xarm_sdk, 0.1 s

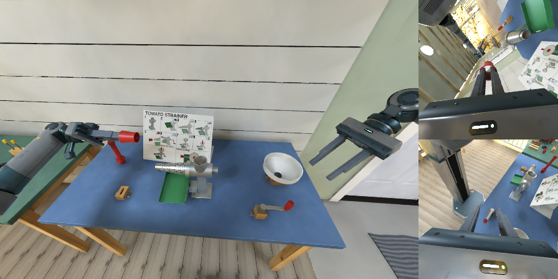R 461 -319 324, -30 64 -71, 91 43 0, 50. L 543 366 339, 1 -100 -1, 50 1 -87, 14. Base. Camera 139 7 689, 76 7 -64, 9 -100 0
right.set_servo_cartesian([460.7, -318.6, 323.9, -179.8, -45.0, 115.0])
right.set_gripper_position(329)
left.set_servo_cartesian([542.6, 366.5, 339.2, -90.4, 29.9, -179.7])
left.set_gripper_position(94)
base.move(0.0, 0.0, 0.0)

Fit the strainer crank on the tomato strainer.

right.set_servo_cartesian([460.0, -309.3, 311.5, -186.3, -41.1, 126.5])
left.set_servo_cartesian([537.2, 360.8, 305.4, -90.4, 23.3, -179.7])
left.set_gripper_position(126)
